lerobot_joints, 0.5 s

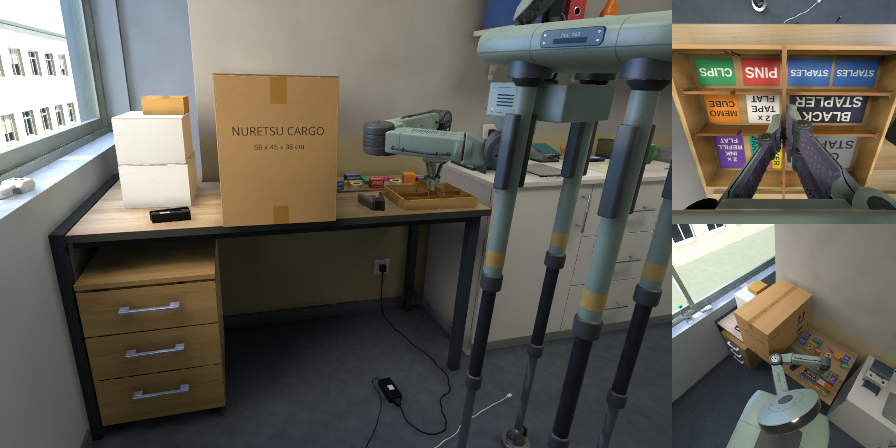R joints -41 91 83 121 -95 -96 -63, 611 -136 816, -2 1 -100, 30 95 0, 3. Torso joints 599. Base. Camera -499 1004 1194, 80 -51 -33, -53 -85 2
{"j1.pos": -40.8, "j2.pos": 90.6, "j3.pos": 83.4, "j4.pos": 120.8, "j5.pos": -95.2, "j6.pos": -96.2, "j7.pos": -62.8, "grip.pos": 3, "t1.pos": 599.5, "forward.pos": 0.0, "left.pos": 0.0, "turn_left.pos": 0.0}

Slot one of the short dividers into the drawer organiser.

{"j1.pos": -41.1, "j2.pos": 90.3, "j3.pos": 83.8, "j4.pos": 121.6, "j5.pos": -93.8, "j6.pos": -95.5, "j7.pos": -63.2, "grip.pos": 0, "t1.pos": 599.4, "forward.pos": 0.1, "left.pos": 0.0, "turn_left.pos": 0.0}
